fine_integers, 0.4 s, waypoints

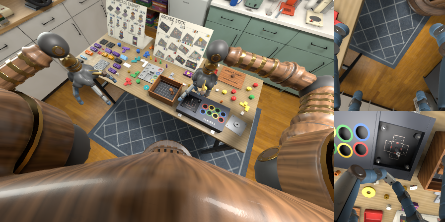R 504 -142 933, 1 0 -100, 83 56 0, 24, tips 0 -21 179, 138 0 165, 0 22 179, -132 0 169. L 416 456 969, 0 0 -100, -64 -77 0, 195, tips 0 110 179, 110 0 179, 0 -110 179, -110 0 179. Base. Camera 84 18 1523, 41 4 -91, 11 -99 1
50392,-14168,93303,14673,27676,5,2401,0,-2141,17893,13752,26,16494,-18,2220,17875,-13197,-22,16896,41561,45580,96859,29514,-10689,45,19540,0,10975,17883,10981,0,17880,-2,-10978,17882,-10984,1,17879,0,0,0

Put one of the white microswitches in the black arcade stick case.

44622,-10680,92625,6628,30672,10,953,0,-1853,17731,13805,27,16470,-17,1671,17639,-13730,-22,16461,41561,45590,96855,29557,-10616,53,19540,0,10975,17883,10982,0,17879,-2,-10978,17882,-10983,1,17879,-37,9,6
